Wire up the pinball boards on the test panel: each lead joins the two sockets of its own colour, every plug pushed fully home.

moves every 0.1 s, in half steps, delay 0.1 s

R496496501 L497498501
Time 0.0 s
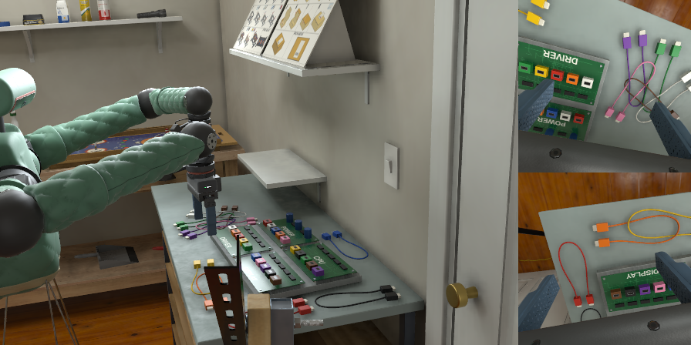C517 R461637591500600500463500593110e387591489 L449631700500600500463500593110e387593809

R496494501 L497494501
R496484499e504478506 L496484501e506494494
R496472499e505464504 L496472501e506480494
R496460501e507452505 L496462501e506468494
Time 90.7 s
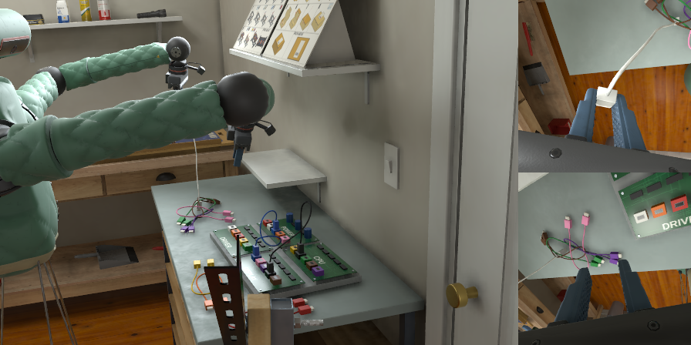C517 R474627705478591535512538408032e487554558 L416596805488597520485519403019e298566796

R456498580506472477500
R460504577504472476496
R462516576504472476500
R469528574504472476500
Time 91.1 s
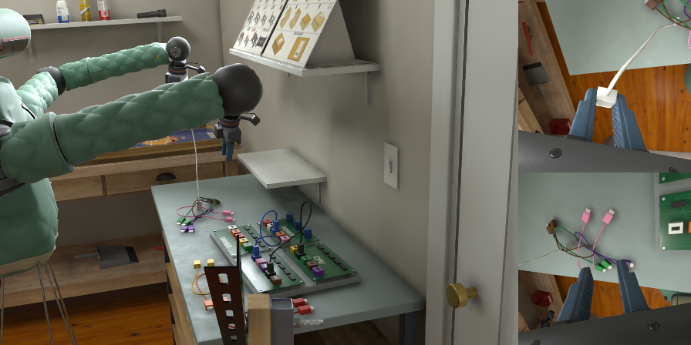C517 R464629726488593534542536416028e482551583 L416596805488597520485519403019e298566796

R475538570502472475500
R475544570502472475500
R475548570502470477500
R477546570500470477500
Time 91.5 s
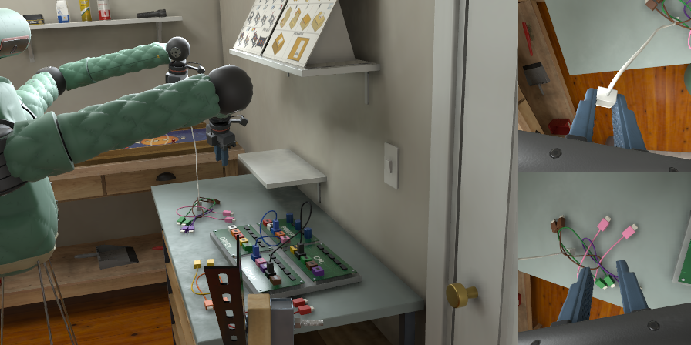C517 R460638740496594533562528427028e478554597 L416596805488597520485519403019e298566796

R476548572500472477500
R474548572500472477500
R476548568498470476500e448540598
R475546570498470476500e441538598
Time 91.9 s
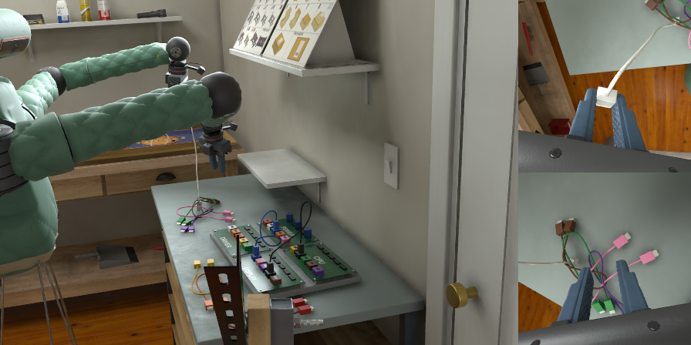C517 R454651758506595532583513445028e468561620 L416596805488597520485519403019e298566796

R480548563497474478500
R484548550498480482500
R488552532498486489500
R493550512500494494500
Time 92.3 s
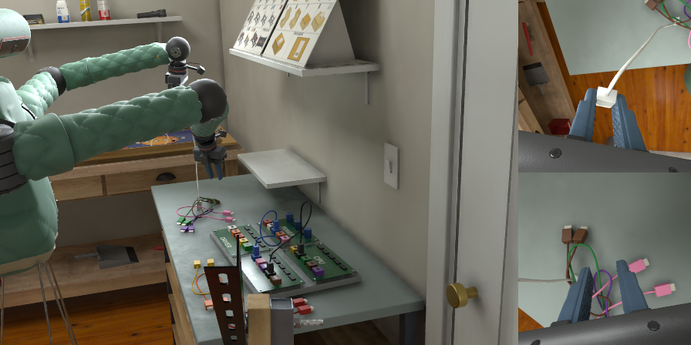C517 R451662770513594531591501459028e459567633 L416596805489597520485519403019e298566796

R497540501
R499524497
hold
R497500497
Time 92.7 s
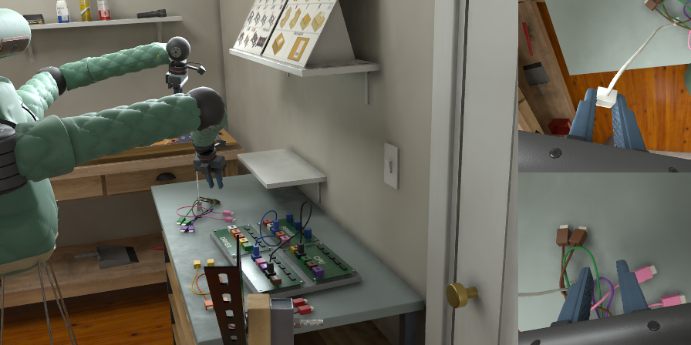C517 R451669771514594531592500460028e458571635 L417596805488597520485519403019e298565796

hold
hold
R497506501500498500500
R494516504500496500495
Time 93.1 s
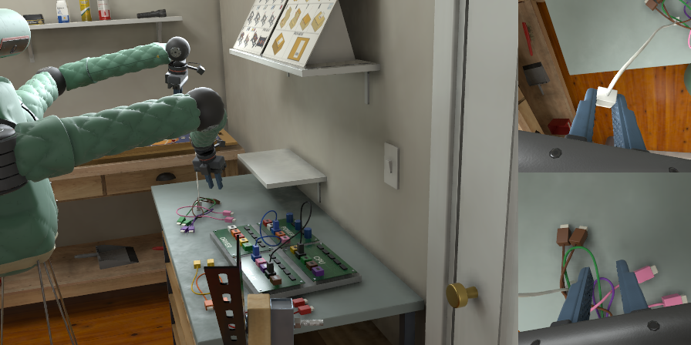C517 R450670771514594531592500460028e457572635 L416596805489597520485519403019e298566796

R488532510500492500500
R484542514500490500493
R484546514500492500500e476574525
R487542512500494500500e479584518
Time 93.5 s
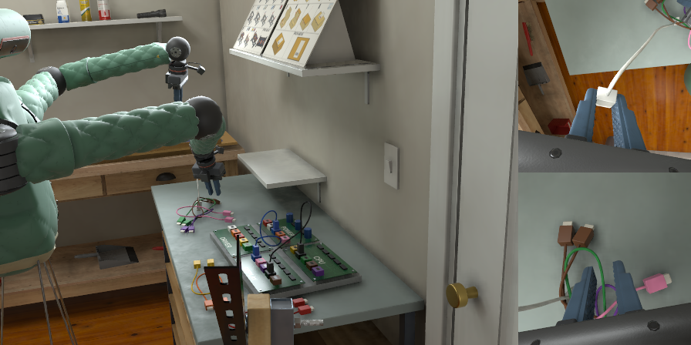C517 R448678774512594532594500466021e456577638 L416596805489597520485519403019e298566796

R492540505503496499500e482572515
R496538499e482556515
R499524497
R497514497500500500500
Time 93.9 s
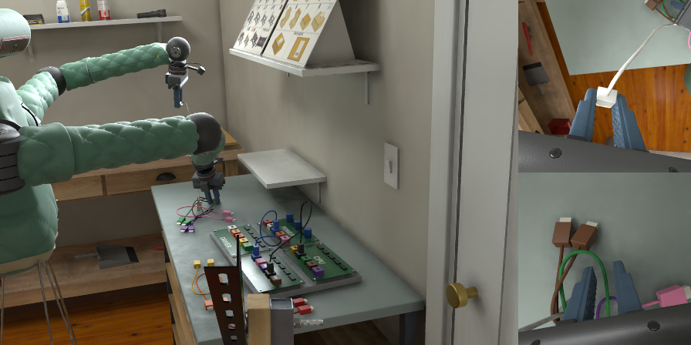C517 R447687776511594533595500468021e454589639 L417596805489597520485519403019e298565796

R497508497
R499502497
hold
hold
